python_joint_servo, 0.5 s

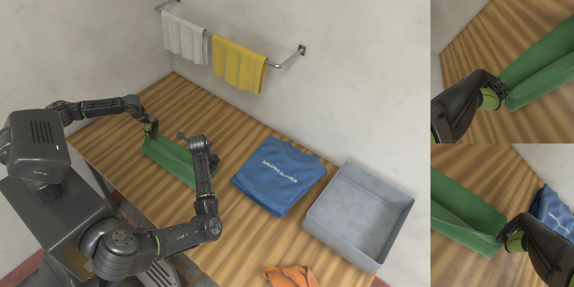R joints 52 13 -49 87 35 -99 44, 516 -51 888, -32 -1 -95, 94 5 -32, 0, tips 12 54 118, 20 48 123, 3 56 126, -13 49 122, -28 52 109. L joints 60 53 -65 99 61 -82 46, 488 266 889, -34 -3 -94, -94 -5 34, 0, tips 18 -46 122, 25 -60 127, 4 -56 125, -12 -49 121, -27 -51 109. Torso joints 433. Base. Camera 11 -575 1924, 48 43 -76, 67 -75 0
right.servo_j([0.905, 0.231, -0.851, 1.518, 0.603, -1.731, 0.775])
right.gripper.move(0.000)
right.move_thumb(0.012, 0.054, 0.118)
right.move_index(0.020, 0.048, 0.123)
right.move_middle(0.003, 0.056, 0.126)
right.move_ring(-0.013, 0.049, 0.122)
right.move_little(-0.028, 0.052, 0.109)
left.servo_j([1.054, 0.921, -1.126, 1.734, 1.065, -1.425, 0.801])
left.gripper.move(0.000)
left.move_thumb(0.018, -0.046, 0.122)
left.move_index(0.025, -0.060, 0.127)
left.move_middle(0.004, -0.056, 0.125)
left.move_ring(-0.012, -0.049, 0.121)
left.move_little(-0.027, -0.051, 0.109)
torso.move(0.433)
base.move(0.000, 0.000, 0.000)

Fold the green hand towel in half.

right.servo_j([1.012, 0.134, -0.926, 1.103, 0.722, -1.601, 0.652])
right.move_thumb(0.019, 0.074, 0.106)
right.move_index(0.020, 0.036, 0.116)
right.move_middle(0.004, 0.046, 0.120)
left.servo_j([1.072, 0.757, -1.158, 1.394, 1.129, -1.432, 0.631])
left.move_thumb(0.020, -0.074, 0.106)
left.move_index(0.019, -0.035, 0.116)
left.move_middle(0.005, -0.045, 0.120)
left.move_ring(-0.012, -0.050, 0.121)
left.move_little(-0.027, -0.052, 0.109)
torso.move(0.434)
